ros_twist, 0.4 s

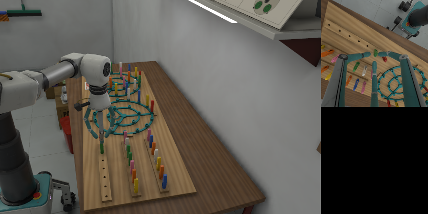R 448 -302 107, 0 0 -100, -1 100 0, 28, tips 0 -21 200, 17 10 199, -17 10 199. Base. Camera 436 -1111 769, 24 81 -54, 97 -24 7

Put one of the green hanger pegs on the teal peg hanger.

twist: {linear: {x: -0.001, y: 0.000, z: -0.003}, angular: {x: 0.00, y: 0.00, z: 0.00}}
gripper: {position: 0.028}
thumb: {thumb_x: 0.000, thumb_y: 0.000, thumb_z: 0.000}
index: {index_x: 0.000, index_y: 0.000, index_z: 0.000}
middle: {middle_x: 0.000, middle_y: 0.000, middle_z: 0.000}
cmd_vel: {linear: {x: 0.000, y: 0.000}, angular: {z: 0.000}}
